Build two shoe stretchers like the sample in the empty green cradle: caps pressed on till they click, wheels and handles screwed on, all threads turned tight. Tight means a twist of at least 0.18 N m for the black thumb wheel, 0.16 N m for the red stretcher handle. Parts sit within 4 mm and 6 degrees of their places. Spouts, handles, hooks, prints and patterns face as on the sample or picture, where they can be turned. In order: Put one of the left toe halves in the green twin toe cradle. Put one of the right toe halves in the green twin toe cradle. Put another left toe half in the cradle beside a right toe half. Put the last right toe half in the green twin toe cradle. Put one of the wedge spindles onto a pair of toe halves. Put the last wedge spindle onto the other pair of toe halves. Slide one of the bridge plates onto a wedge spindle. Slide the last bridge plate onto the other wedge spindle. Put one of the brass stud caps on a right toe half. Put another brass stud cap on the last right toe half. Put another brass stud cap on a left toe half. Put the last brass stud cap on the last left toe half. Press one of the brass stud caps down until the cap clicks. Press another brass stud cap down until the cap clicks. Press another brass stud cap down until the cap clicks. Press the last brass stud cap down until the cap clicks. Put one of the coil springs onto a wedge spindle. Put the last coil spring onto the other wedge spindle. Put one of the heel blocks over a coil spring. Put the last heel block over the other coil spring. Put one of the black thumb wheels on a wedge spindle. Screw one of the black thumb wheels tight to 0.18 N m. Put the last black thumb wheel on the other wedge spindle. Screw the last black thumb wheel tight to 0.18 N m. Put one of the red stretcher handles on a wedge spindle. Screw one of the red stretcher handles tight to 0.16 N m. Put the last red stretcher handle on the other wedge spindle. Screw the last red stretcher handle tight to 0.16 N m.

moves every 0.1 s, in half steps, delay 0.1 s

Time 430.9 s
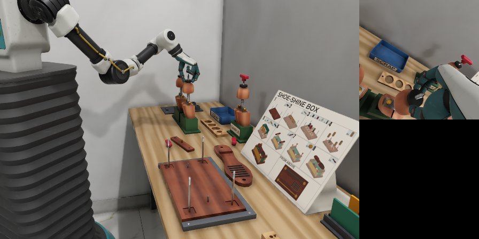C519 R512571605500600501600500491027t515526624i524569625m506567625r490542556l478541551e433549552

R497496500497606500500
R496496499497594500500
R496496499497574500500
R496496499499560502500
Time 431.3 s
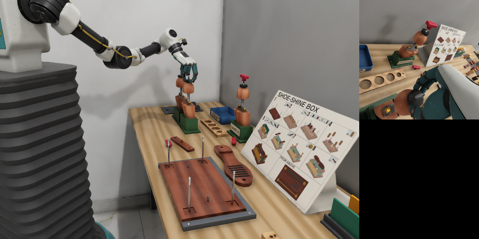C519 R512571605501600500572500430027t515526624i524569625m506567625r490543556l478542551e436535566

R496496499500556500500
R496496499500544500500t501511497i499495498m500495498
Rt500501500i500499500m500499500
Rt500498500i500502500m500502500
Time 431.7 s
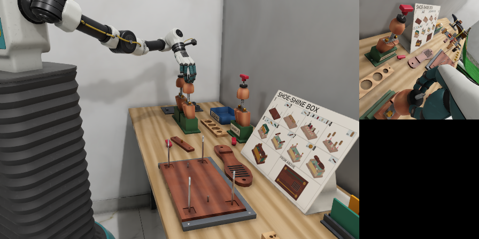C519 R512571605500600500548500412028t515525624i524569625m506568625r490543556l478542551e440522572

Rt500496500i500504500m500504500
R496496499500498500500t500494500i500507500m500507500r500499502l500499501
Ri500504500m500506500r500499504l500499504
Rl500499503
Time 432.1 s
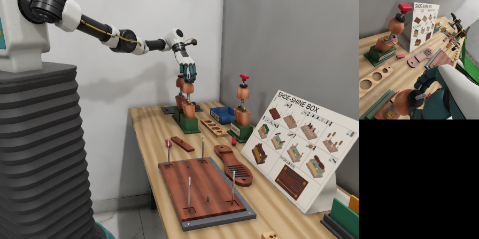C519 R512571605500600500549500413040t515520624i524575625m506574626r490542558l478541552e440523572

R498496499500490500500r500499506l501499505
R498496499500466500500
R497496498500448500500r500499505l500501503
R495496496501442498500r500500502l500500502
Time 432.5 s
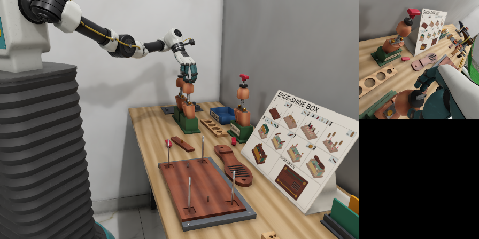C519 R512571605500600500567500425042t515518624i524575625m506575625r490540564l478540557e437532568

R497496498501436498500r500500502l501499502
R496498499500416500500
R496498499500398500500
R497496498500392500500
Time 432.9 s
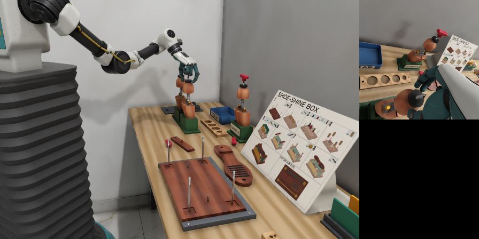C519 R511571605500600500597500477042t515518624i524575625m506575625r490540566l479539559e433547556

R498494499501392498500
R498496499501390498500
R497496500500390500500
R497494500502392501500
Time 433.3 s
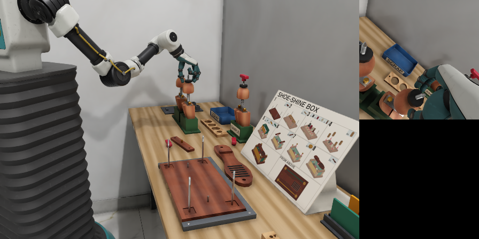C519 R512571604500600500589500545042t515518624i524575625m506575625r490540566l479539559e436553543

R497494500502392501500
R497496500502394501500
R498494499502396501500
R498494499502398501500
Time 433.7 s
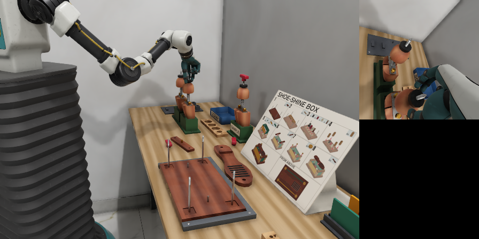C519 R512571605501600499522501598042t515518624i524575625m506575625r490540566l479539559e451546531

R497494500502402501500
R497494500502418501500
R498494499502436501500
R498496499500444500500
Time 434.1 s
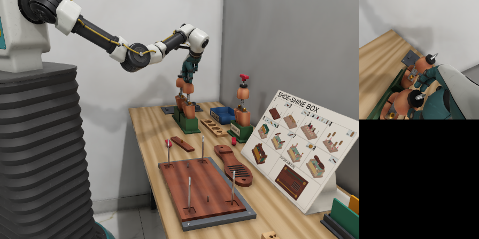C519 R512571605500600500462500592042t515518624i524575625m506575625r490540566l479539559e458533540

R496494499500446500500t500507500i500493500m500492500
R496494499500456500500t501503500i500499500m500498500
R496494499501470498500t501510498i500496499m500495498r500500498l500500499
R494496498t500504500i500495500m500494500r500500501l500500501
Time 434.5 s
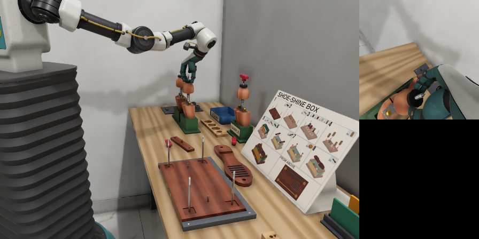C519 R512571605500600501435499576033t515524624i524572625m506571625r490540566l479539559e461517552

R495496496498506499500i500496500m500496500r500500501l500500501
R495496496498524499500t500501500i499500500m500501500r500500501
R495498496500536500500t501511497i499498499m500499498r500500498l500500498
R495498496500542500500t502519495i499494499m500495498r500500497l501500497
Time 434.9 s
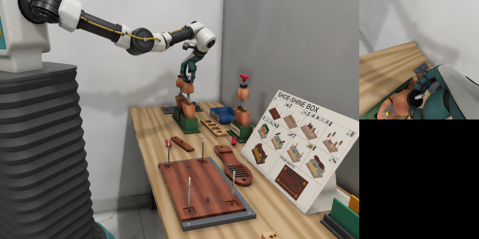C519 R512571605500600500446500584030t515525624i523570625m506570625r490540566l479539559e460526546

R494496498500542500500t502515496i499493498r500500497
R493496499500542500500t503511498m500493499r500500497l501501497
R496496499500558500500i499492498r500500497
R496496499500580500500r500500497l500500498
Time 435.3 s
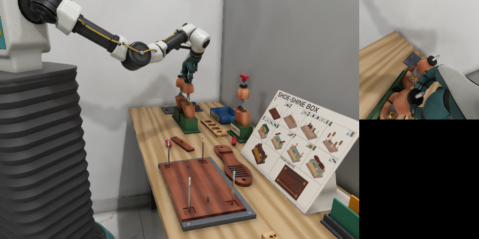C519 R512571605500600500478500598027t514527624i523570625m507568625r490540562l479540556e456537536

R496496499500596500500t503513497r500500497l500500498
R496496499500600500500t503516496i499492499m499494498l500500498
R496496502500604500500t503518495i499491498m499492497r500501497l500501498
R496496502500610500500i499490498l500501498
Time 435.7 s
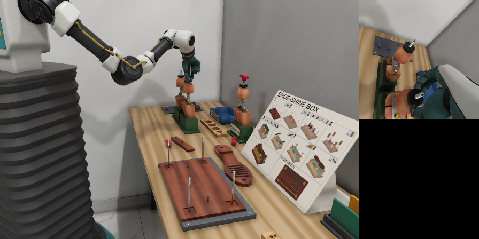C519 R512571604500600500548500587026t514527624i524570625m506568625r490540559l479540553e447549531

R497498500500614500500t504519494i499488497m500491497r500501498
R497496500498614499500r500501498l500501499
R497496500497614500500
R497498500497614500500
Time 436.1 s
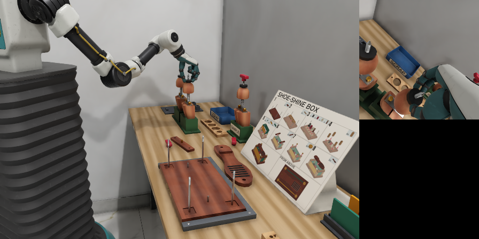C519 R512571604500600501597500523026t515528624i525570625m506567625r490541556l478541551e435552545

R497496500497614500500r499502499
R497496500497610500500
R497496500497604500500
R497496500497584500500
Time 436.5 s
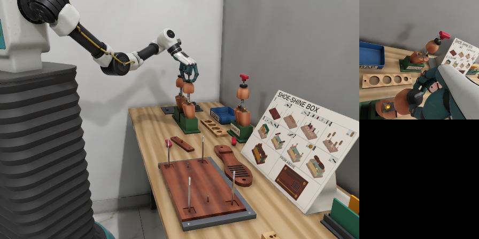C519 R512571605500600501584500446026t515527624i525570625m506567625r490543556l478542551e434541562

R497496500499566502500
R496496499500558500500t503513497i498491498m500495499l500500499
R496496499500552500500t502510498i498493499m500496499
R496496499500530500500t501503500i499498500m500499500l501500500
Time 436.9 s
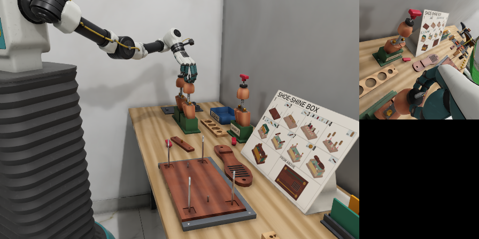C519 R512571605500600500552500415026t515527624i524570625m506567625r489543556l478542551e439525571

Rt500499500i500501500m500501500l500500501
Rt500498500i501503500m500503500
Rt500496500i501505500m500505500
Rt500494500i500505500m500507500r500498503l501498503
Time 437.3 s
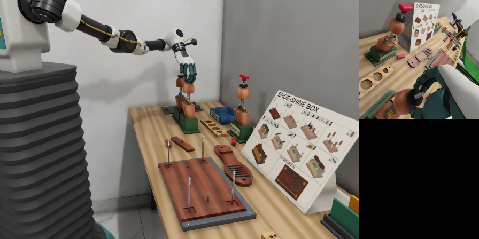C519 R512571605500600501549500413031t515525624i525572626m506569625r489543556l477542551e440523572

Ri499502500m500505500r500499503l501499503
Rr501498506l501498505
R496494499500496500500r500499503l501500503
R496496499500476500500r500500502l500500503
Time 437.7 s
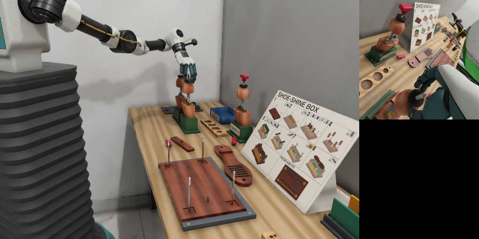C519 R512571605500600500550500413041t515519624i524575626m506575625r490541561l478539556e439524572

R497496498500454500500r500500502l500500502
R495498496498442499500
R495496496498436499500r500500502l501500502
R496498499500422500500r500500502
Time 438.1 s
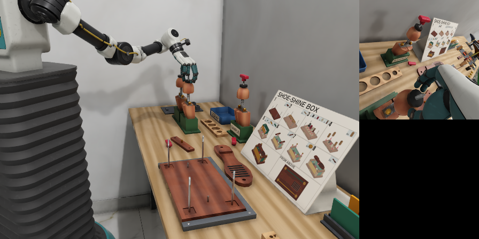C519 R512571605500600500576500435041t515519624i524575626m506575625r490541563l478539558e436535566

R498496499502408501500r500500502l501500501
R498496499500396500500
R498494499500392500500r500499501
R496496499500390500500r500499501
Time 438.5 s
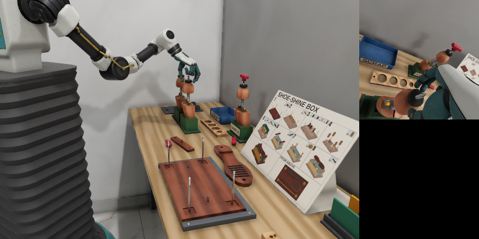C519 R512571604499600499600501509041t515519624i524575626m506575625r490541565l479539559e434551549

R497496500503392500500
R497496500503392500500
R497496500502392501500
R497496500502392501500
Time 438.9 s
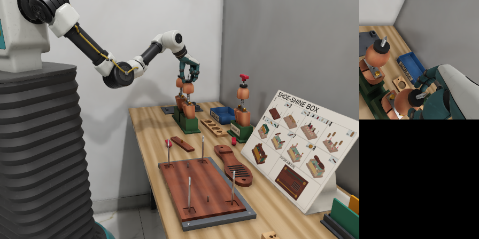C519 R511571605500600499563501578041t515519624i524575626m506575625r490540566l479539559e444551534

R498494499502394501500
R498494499502398501500
R498494499502400501500
R497494500502412501500
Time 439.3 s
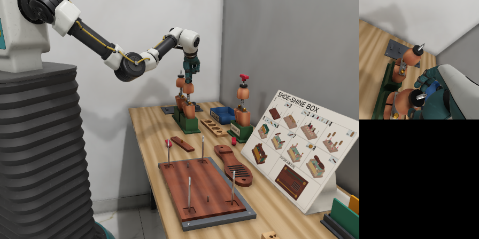C519 R512571604500600499501501600041t515519624i524575626m506575625r490540566l479539559e453544532

R497494500502432501500
R497494500500444500500
R497494498500446500500t500501500i500498500m500499500
R496494499500452500500t500510500i500494500m500489500
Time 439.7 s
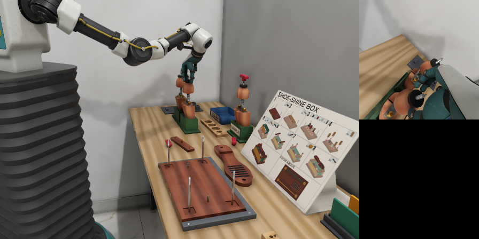C519 R512571605500600500452500588041t515519624i524575626m506575625r490540566l479539559e459531542

R496496499500462500500
R494496498500478500500t500504500i500494500m500495500
R494494498498496499500
R495496496498516499500t501509498i499496499m500495498r500500499l500500499
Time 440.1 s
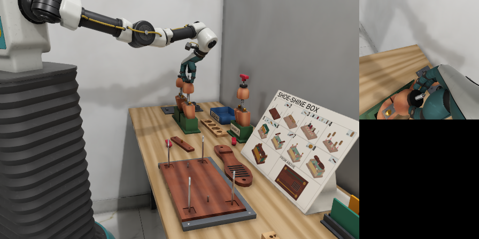C519 R512571605500600499434500575030t515523625i524569626m506568626r490540566l479539559e461515553

R495496496500530500500t502518495i499494498m500492497r500500497l500500497
R495496493500538500500t502521494i499492497m500491496
R495496496501540498500t502521494i499491497m500490496r500500497l501500497
R494496498501542498500t501517496i499492498m500491497r500500497l501501498
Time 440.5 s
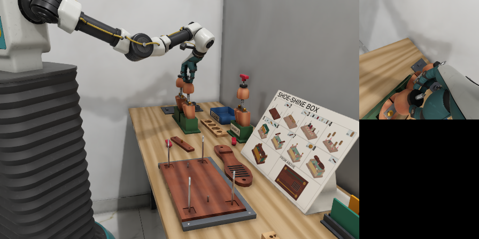C519 R512571604500600500455500589028t515526624i524568625m506568625r490540563l479539556e459530543

R494496501500544500500l501501498
R494496501500564500500r500500497l500500498
R496496499500586500500t503518495l500500498
R497496498500598500500m500490497r500501497l500500498
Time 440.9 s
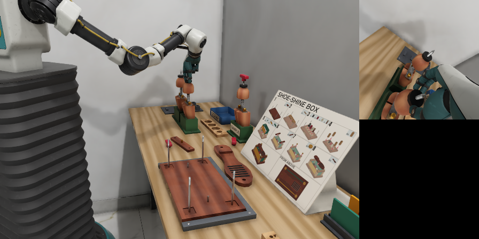C519 R512571605500600500491500600028t514526624i524568625m506568625r490540560l479540554e456538535

R496496499500602500500t504520494i498491498m499489496l500501498
R496496502500606500500
R496496502500610500500r500501499l500501499
R497496500497612500500l500501499
